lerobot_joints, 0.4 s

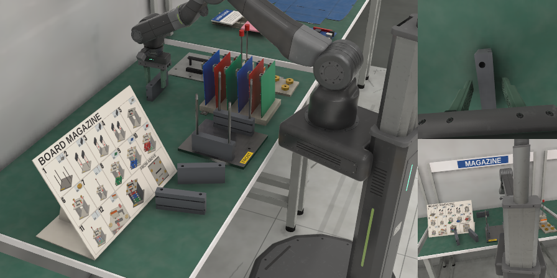R joints -12 73 46 0 61 82, 748 76 847, 0 0 -100, 94 33 0, 50. Torso joints 537. Base. Camera -678 1440 1906, 54 -63 -55, -76 -65 0
{"j1.pos": -11.7, "j2.pos": 73.1, "j3.pos": 46.0, "j4.pos": 0.1, "j5.pos": 60.9, "j6.pos": 82.4, "grip.pos": 46, "t1.pos": 536.9, "forward.pos": 0.0, "left.pos": 0.0, "turn_left.pos": 0.0}

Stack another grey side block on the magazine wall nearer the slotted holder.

{"j1.pos": -11.6, "j2.pos": 72.9, "j3.pos": 46.2, "j4.pos": 0.3, "j5.pos": 60.4, "j6.pos": 82.2, "grip.pos": 0, "t1.pos": 536.9, "forward.pos": 0.1, "left.pos": 0.0, "turn_left.pos": 0.0}
